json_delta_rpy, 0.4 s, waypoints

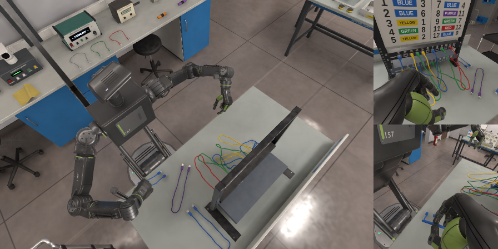R 358 -176 241, -39 -8 -92, -18 98 -1, 0, tips 18 37 107, 19 52 108, 7 44 67, -10 42 59, -22 41 53. L 332 422 284, -11 -63 -77, -99 17 1, 14, tips 15 -26 124, 15 -67 126, 7 -44 74, -10 -40 66, -21 -39 60. Base. Camera 752 -131 1322, -40 30 -87, 68 73 -6

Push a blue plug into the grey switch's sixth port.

{"right": {"position": {"x": -12.4, "y": 59.7, "z": 58.1}, "rotation": {"roll": -0.2, "pitch": 3.7, "yaw": -6.7}, "thumb": {"thumb_x": -0.2, "thumb_y": 3.4, "thumb_z": -2.0}, "index": {"index_x": 0.6, "index_y": -4.3, "index_z": -2.7}, "middle": {"middle_x": 0.0, "middle_y": -0.1, "middle_z": -0.5}, "ring": {"ring_x": -0.1, "ring_y": 0.0, "ring_z": -0.8}, "little": {"little_x": 0.4, "little_y": -0.1, "little_z": -0.2}}, "left": {"position": {"x": -0.5, "y": 0.5, "z": 0.0}, "rotation": {"roll": 0.0, "pitch": -0.1, "yaw": 0.0}, "thumb": {"thumb_x": 0.8, "thumb_y": -0.6, "thumb_z": 0.0}, "index": {"index_x": 0.7, "index_y": 0.9, "index_z": 0.0}, "middle": {"middle_x": 0.0, "middle_y": -0.1, "middle_z": 0.2}, "ring": {"ring_x": -0.1, "ring_y": 0.1, "ring_z": -0.4}, "little": {"little_x": 0.3, "little_y": 0.0, "little_z": 0.1}}, "base": {"forward": 0.0, "left": -0.1, "turn_left": 0.0}}
